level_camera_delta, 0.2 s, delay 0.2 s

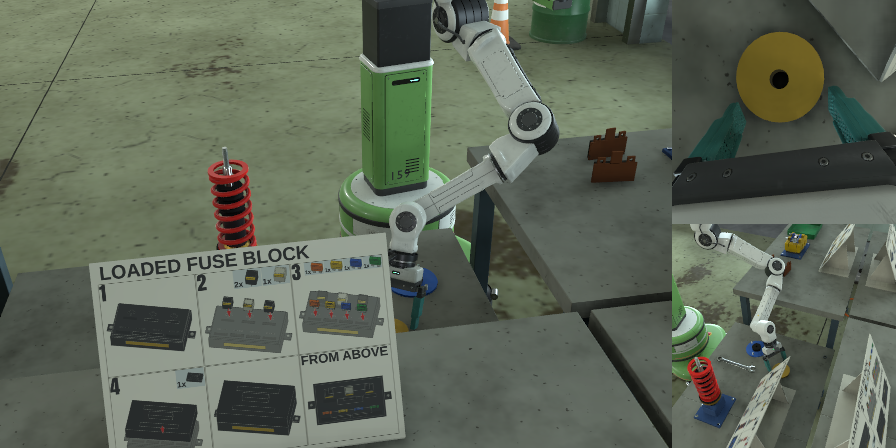R 89 1048 1292, -17 91 -38, -91 0 42, 94. Base. Camera 1079, -2 53 85, 100 4 0

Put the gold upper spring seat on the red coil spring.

R491511481500500500500 B500500500
